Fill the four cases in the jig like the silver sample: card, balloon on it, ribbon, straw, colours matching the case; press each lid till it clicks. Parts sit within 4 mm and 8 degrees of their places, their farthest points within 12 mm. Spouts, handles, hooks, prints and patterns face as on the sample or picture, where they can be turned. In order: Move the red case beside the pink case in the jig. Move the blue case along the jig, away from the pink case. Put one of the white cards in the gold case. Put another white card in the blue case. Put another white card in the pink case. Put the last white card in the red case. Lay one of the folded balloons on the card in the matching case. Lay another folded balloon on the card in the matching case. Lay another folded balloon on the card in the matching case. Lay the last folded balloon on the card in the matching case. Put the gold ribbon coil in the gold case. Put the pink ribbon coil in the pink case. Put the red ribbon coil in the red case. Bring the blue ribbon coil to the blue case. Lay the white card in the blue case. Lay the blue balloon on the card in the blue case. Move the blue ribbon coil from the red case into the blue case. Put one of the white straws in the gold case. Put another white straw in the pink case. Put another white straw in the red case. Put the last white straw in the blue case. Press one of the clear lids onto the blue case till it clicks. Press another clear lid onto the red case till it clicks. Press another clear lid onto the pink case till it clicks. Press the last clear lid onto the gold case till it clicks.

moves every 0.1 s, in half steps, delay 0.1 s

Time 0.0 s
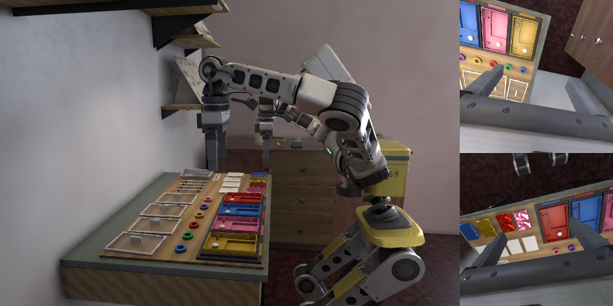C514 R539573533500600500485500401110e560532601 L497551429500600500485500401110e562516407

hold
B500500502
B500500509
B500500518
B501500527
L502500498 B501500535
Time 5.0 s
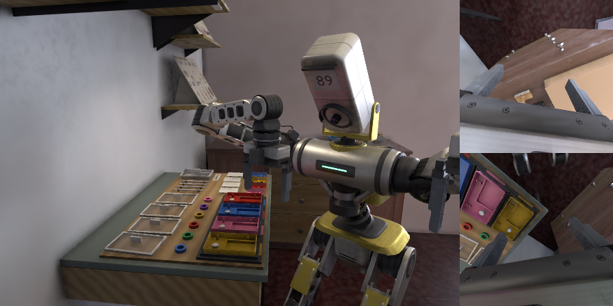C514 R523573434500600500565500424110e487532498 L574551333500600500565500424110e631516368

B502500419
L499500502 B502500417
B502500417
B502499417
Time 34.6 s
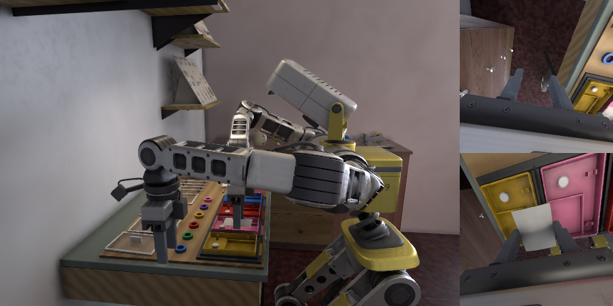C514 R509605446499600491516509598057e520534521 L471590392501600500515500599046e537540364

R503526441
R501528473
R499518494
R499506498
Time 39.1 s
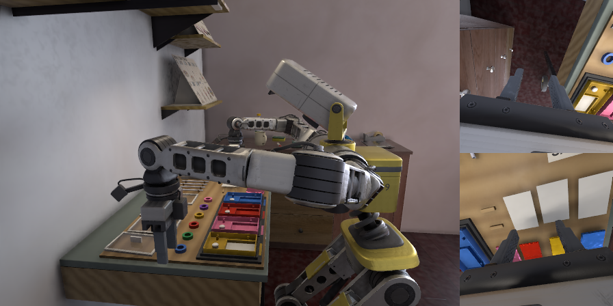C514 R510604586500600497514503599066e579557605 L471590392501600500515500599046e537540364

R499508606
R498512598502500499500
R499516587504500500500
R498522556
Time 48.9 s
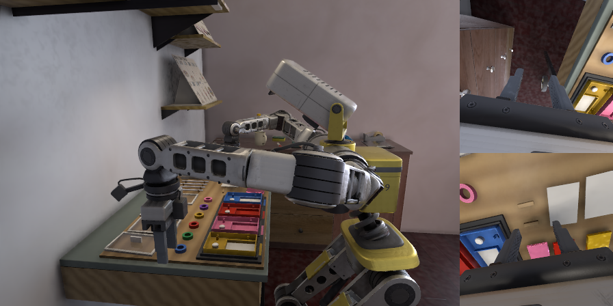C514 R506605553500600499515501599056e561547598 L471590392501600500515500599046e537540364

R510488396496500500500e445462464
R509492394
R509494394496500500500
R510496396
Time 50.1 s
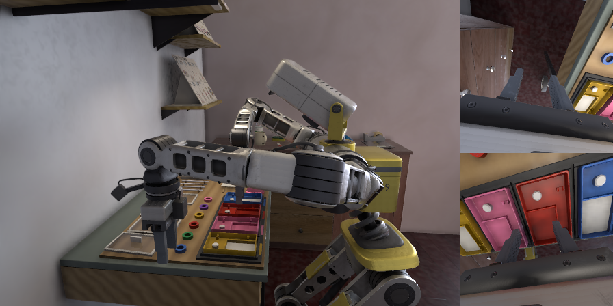C514 R512603485499600493515507599056e525532556 L471590392501600500515500599046e537540364

R508514405496500502500e475496414
R506520420496500500500
R504526447
R502526477498500501500
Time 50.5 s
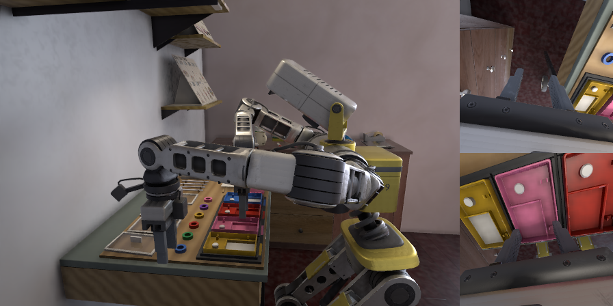C514 R514606467499600490515510598056e520532540 L471590392501600500515500599046e537540364

R499516494
R500506500
hold
hold
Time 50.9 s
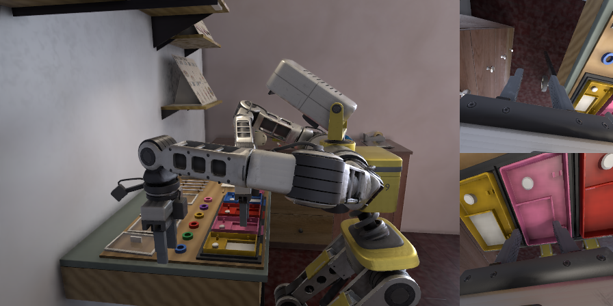C514 R514609465499599490515510598056e520533539 L471590392501600500515500599046e537540364

hold
hold
R498490514501484502500
R497480530503470501500
R494478558503464501500
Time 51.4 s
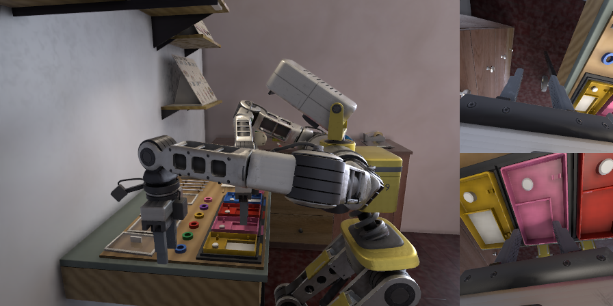C514 R514607468499600491505509599056e520533543 L471590392501600500515500599046e537540364

R493482579503462501532
R491486593501462502500
R492488599503462501500
R491490602503464501500
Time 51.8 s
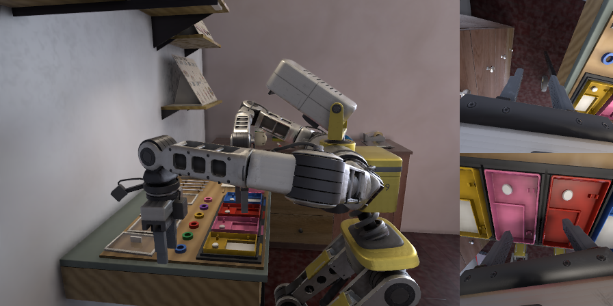C514 R512604487500600492477508597088e525535561 L471590392501600500515500599046e537540364

R490492600503464501500
R490496600503462501500e548514579
R491496602504462503500
R491496602504462503500
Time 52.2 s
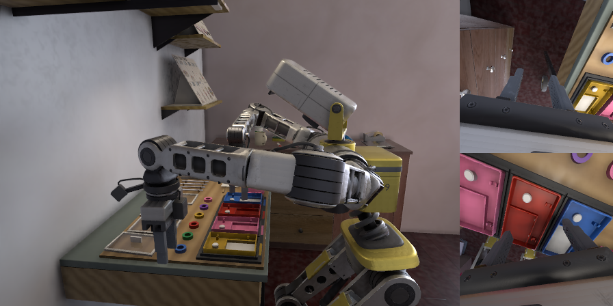C514 R510602508501600493452506587088e536539579 L471590392501600500515500599046e537540364

R490498600503462501500
R490500600504462500500
R491502602505462502500
R491502602504462503500
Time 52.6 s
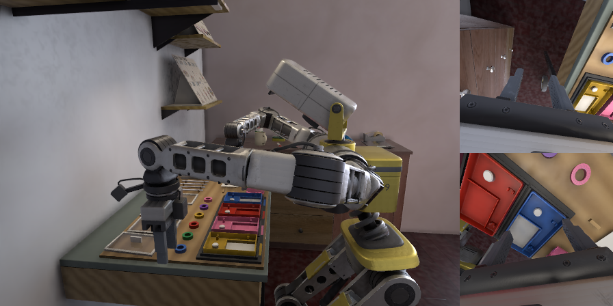C514 R508602530501600496430504571088e548545591 L471590392501600500515500599046e537540364

R490502600503462501500e559522541
R490502600503464501500e556522533
R490504600504462503500e553522528
R492510599503462501500e549522523
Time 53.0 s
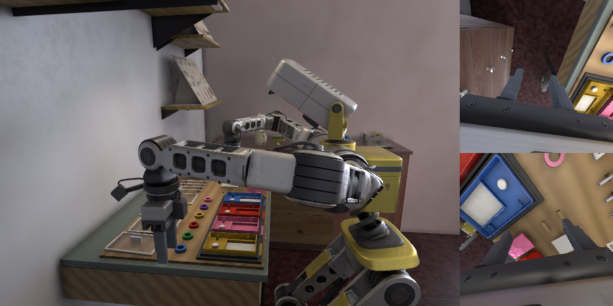C514 R506603551501600498413502549088e560551599 L471590392501600500515500599046e537540364

R491510597503462501500
R492514590503462501500
R492520577504464503500
R494524549504478503500
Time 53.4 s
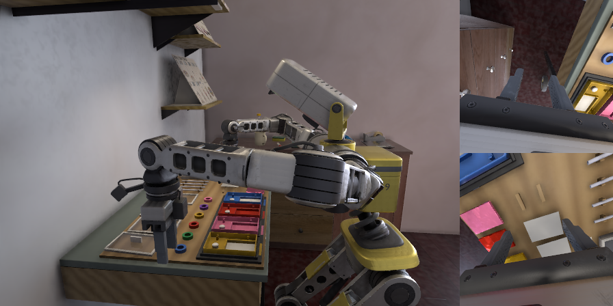C514 R504606570500600499403501524088e568555603 L471590392501600500515500599046e537540364

R497524521
R500516504
R500506500500500500500
hold
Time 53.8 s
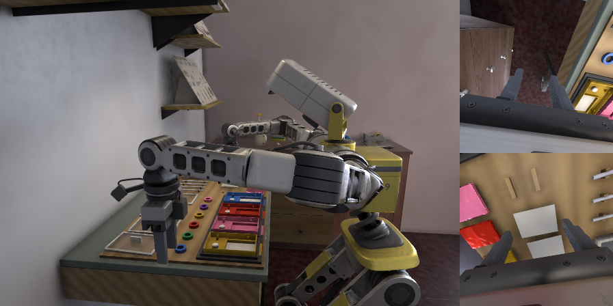C514 R504610573500600500402500521088e570556603 L471590392501600500515500599046e537540364

hold
R500512500
R500526500
R500532500
R500530500
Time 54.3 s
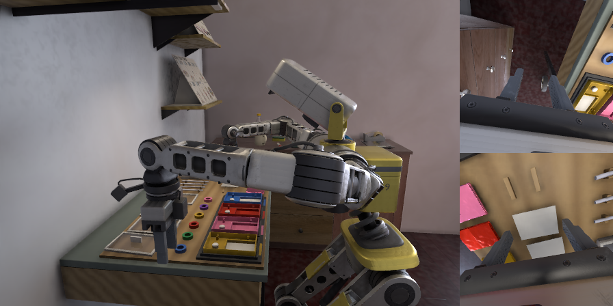C514 R504613573500600500402500521088e569557603 L471590392501600500515500599046e537540364

R500524500
R500516500
R500506500
hold
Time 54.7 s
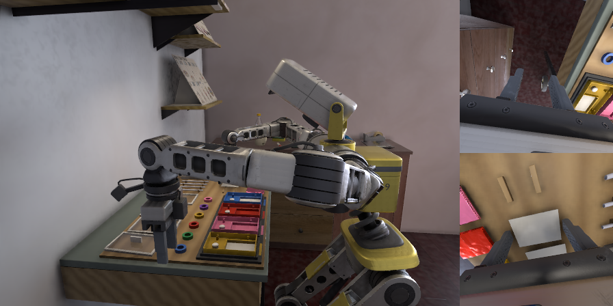C514 R504617573500600500402500521088e569558603 L471590392501600500515500599046e537540364

R500500500500500500490
R500500500
hold
hold
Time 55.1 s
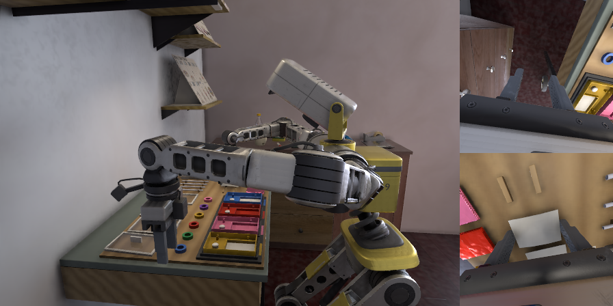C514 R504618573500600500402500521078e569558603 L471590392501600500515500599046e537540364

R500496500
R500482500
R501464493
R503452465501498497500
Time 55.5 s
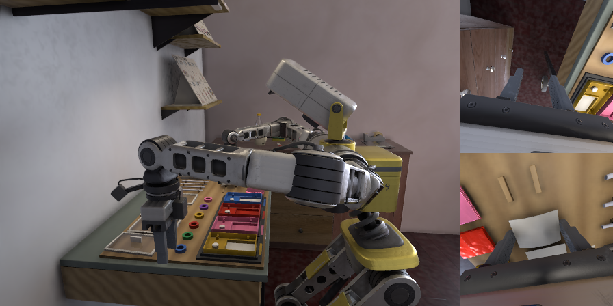C514 R504615573500600500402500521078e569557603 L471590392501600500515500599046e537540364

R506450433e470470488
R507460412
R509470403499500498500
R510480396498498496500
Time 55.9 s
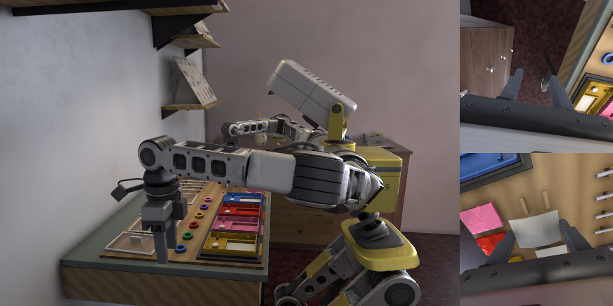C514 R505606558501600501402501520078e562552600 L471590392501600500515500599046e537540364

R510486396
R510490396499498498500
R510492396e437468455
R509494394499498498500e433470448
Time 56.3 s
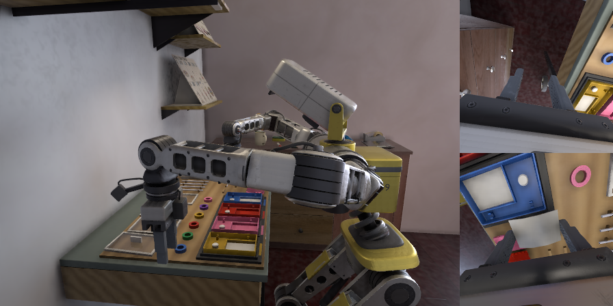C514 R507603536503600500402503519078e548546592 L471590392501600500515500599046e537540364

R509494394e434472440
R510496396496498497500e438474434
R510498396
R509500394499498498500
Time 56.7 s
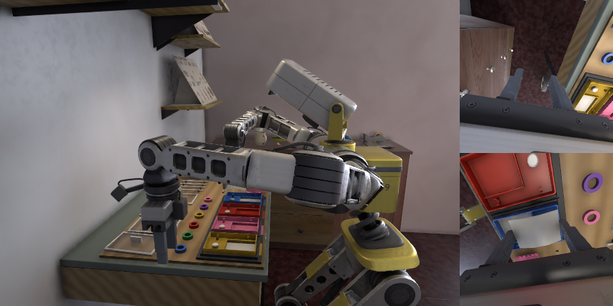C514 R509602514504600500402504518078e534540578 L471590392501600500515500599046e537540364

R509502394
R509504394499500498500
R510506396496500497500
R510508396498498496500
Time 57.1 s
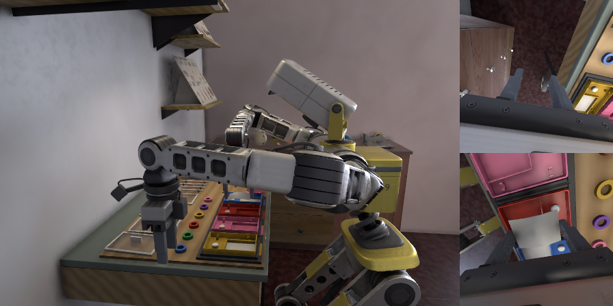C514 R512602491506600500402506517078e523538559 L471590392501600500515500599046e537540364

R509510398e470496404
R508516405499498498500
R506520420
R505524449
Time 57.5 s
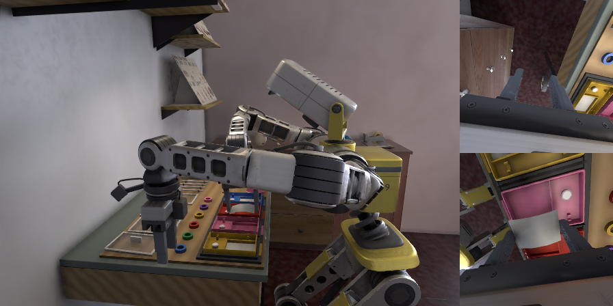C514 R514605470508600500402508516078e518539539 L471590392501600500515500599046e537540364

R502526477
R500518496
hold
R500500500
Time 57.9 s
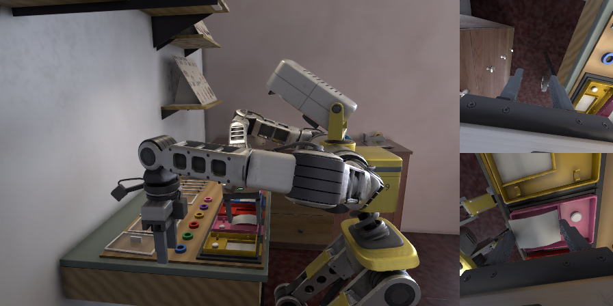C514 R514609465508600499402508516078e517541536 L471590392501600500515500599046e537540364

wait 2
R498508501498500501500
R497514499496498502500
R498516501
R500514500500500500504
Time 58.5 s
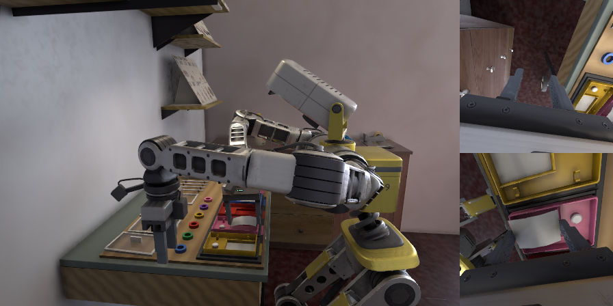C514 R514611465507600498401507515078e516542537 L471590392501600500515500599046e537540364

hold
R500498500
R499482503
R499466512500502500500
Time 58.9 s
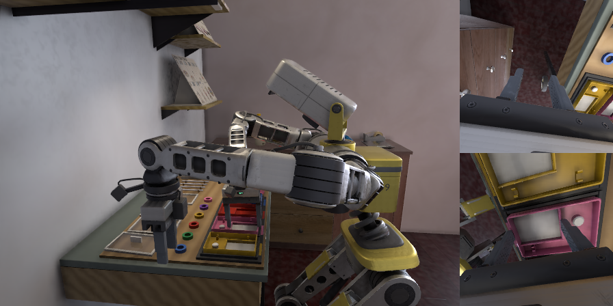C514 R514612465507600498401507515082e516542537 L471590392501600500515500599046e537540364

R495464546500516500500
R495470582500530500483
R493480603501538502500
R493486607503538501500e540482598
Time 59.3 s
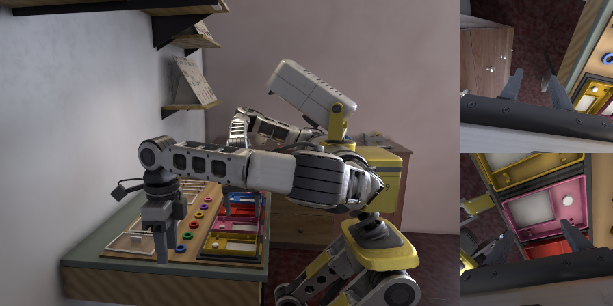C514 R513605477506600497405507529065e521538552 L471590392501600500515500599046e537540364

R493490607503538501500
R491492608503538501500
R492494610504538498500
R492496610504538498500
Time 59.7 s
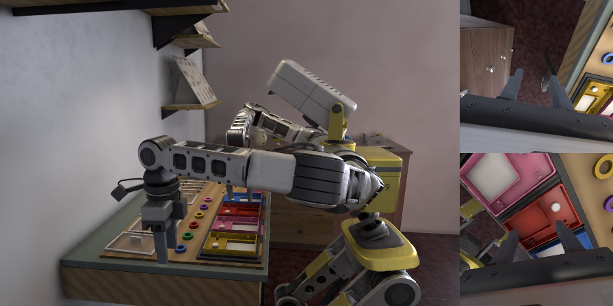C514 R511603500505600496417506555065e532537573 L471590392501600500515500599046e537540364

R494498609503538501500
R493498607503538501500e570512573
R491498608503538501500e572512563
R491498608503538501500
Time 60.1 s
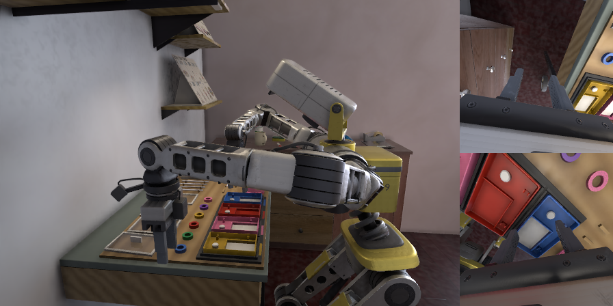C514 R510602523504600497436505576065e546541589 L471590392501600500515500599046e537540364

R492500610503538501500
R492500610503538501500
R492502610504538500500
R493502607504538500500
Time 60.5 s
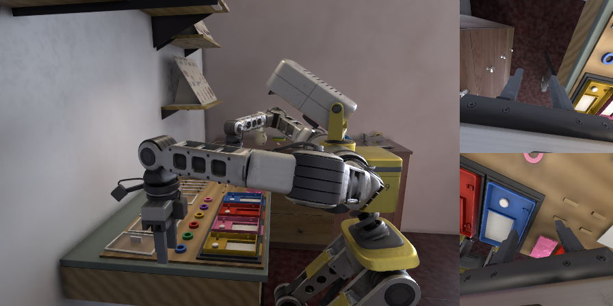C514 R508602547502600497459504591065e561548599 L471590392501600500515500599046e537540364

R493504607503538501500
R492506610503538501500
R492508610503538501500e542518513
R492510605503538501500
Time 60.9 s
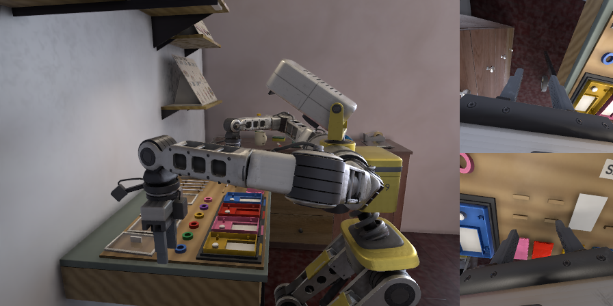C514 R507603570501600498487502599065e572553603 L471590392501600500515500599046e537540364

R493512598503538501500
R495518587504536500500
R496524557503522501500
R497526526
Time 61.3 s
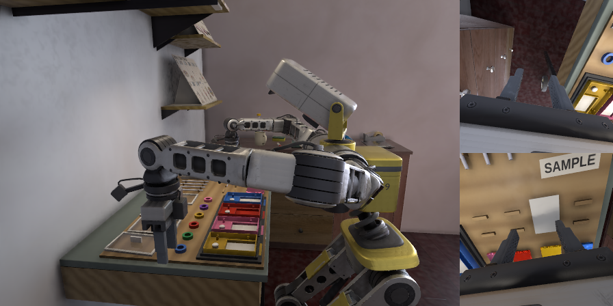C514 R505607590500600499513501599065e576556604 L471590392501600500515500599046e537540364

R499518507
hold
hold
hold
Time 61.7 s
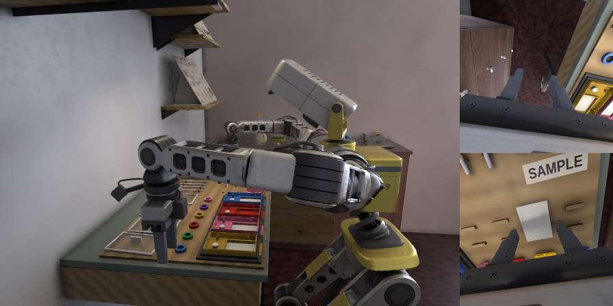C514 R505610592500600500514500599065e576557604 L471590392501600500515500599046e537540364

R501512497502502499500
R501524497
R501532497
R500530500
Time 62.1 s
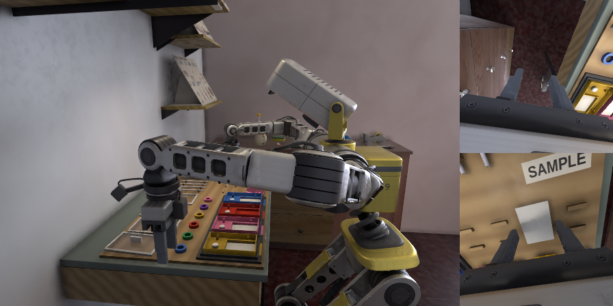C514 R505614591500600500515500599065e576558604 L471590392501600500515500599046e537540364

R500522500
R500514500
R500508500
hold
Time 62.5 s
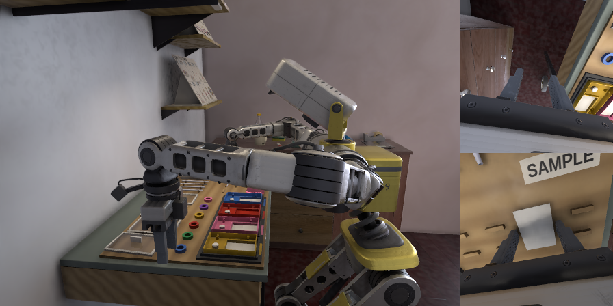C514 R506617591500600500515500599065e576558604 L471590392501600500515500599046e537540364

hold
R500500500500500500491
hold
R500496500
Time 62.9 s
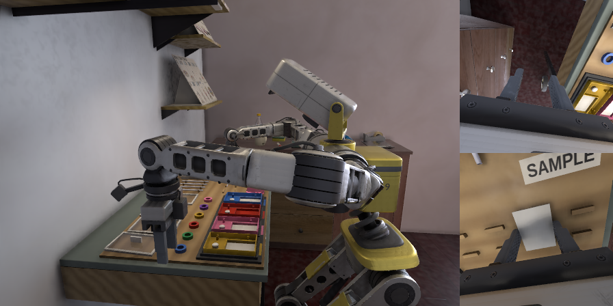C514 R505618591500600500515500599057e576558604 L471590392501600500515500599046e537540364

R502480499
R501462493
R503450465498500501500
R508450432
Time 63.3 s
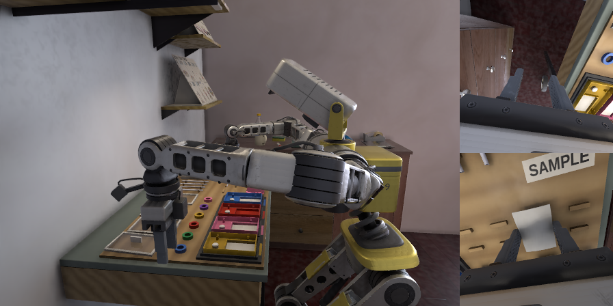C514 R506611588500600500515500599057e576557604 L471590392501600500515500599046e537540364

R512458408497500499500e487478495
R512470399496500500500e479472492
R512480395e474476492
R514486394496500500500e466478489
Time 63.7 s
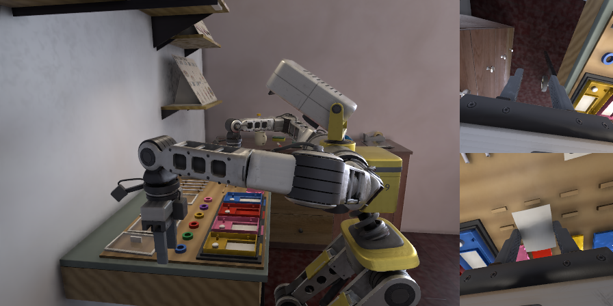C514 R508604568499600498515502599057e572553603 L471590392501600500515500599046e537540364

R514490394e460472486
R513492392496500500500
R513494392
R513496392496500500500
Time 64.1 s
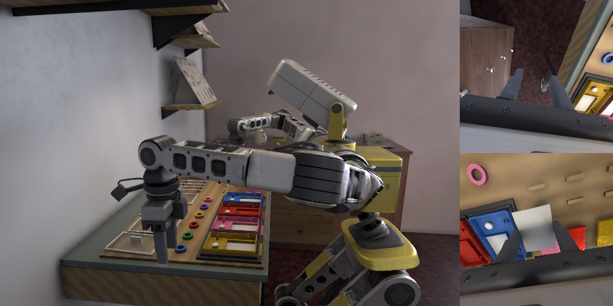C514 R511602545500600496515504599057e562546599 L471590392501600500515500599046e537540364

R513498392
R514500394496500500500e437462455
R514504394494500501500e437462446
R513504392
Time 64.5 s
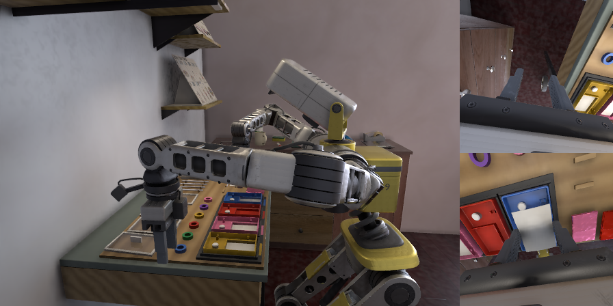C514 R514602522499600493515507599057e548539589 L471590392501600500515500599046e537540364

R513508392496500500500
R512510395496500500500
R512516404496500502500
R509520416496500502500
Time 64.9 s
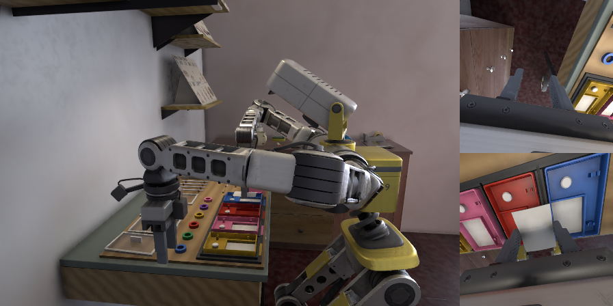C514 R517604500499600492515509599057e534534573 L471590392501600500515500599046e537540364

R506524446
R501526475e483504477
R501518493e495502494
hold
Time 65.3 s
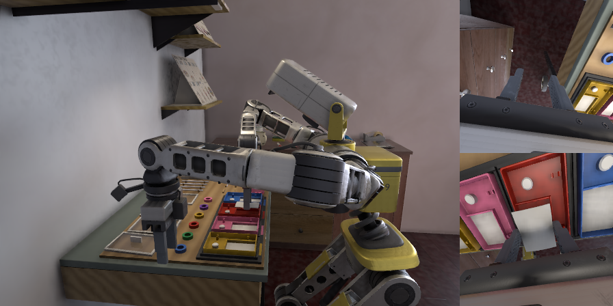C514 R518609492499600490515510598057e529534566 L471590392501600500515500599046e537540364

hold
hold
R498500501
R498502501
R498508501499500498500
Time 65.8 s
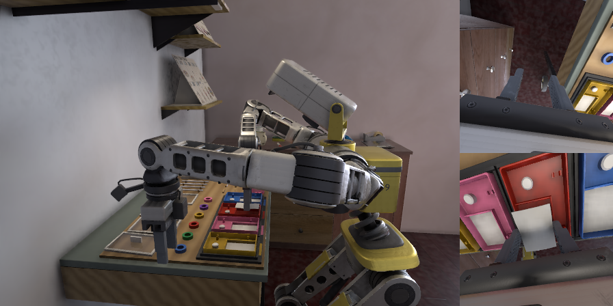C514 R518609492499600490515510598057e529534566 L471590392501600500515500599046e537540364

R498516501498498496500
R498518501
R500514500500500500504
R502506499500500500500
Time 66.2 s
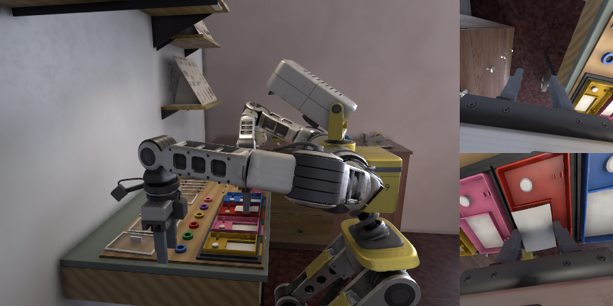C514 R518612493500599489514510598061e528537567 L471590392501600500515500599046e537540364

R500500500
R500482504
R502464514
R510460549
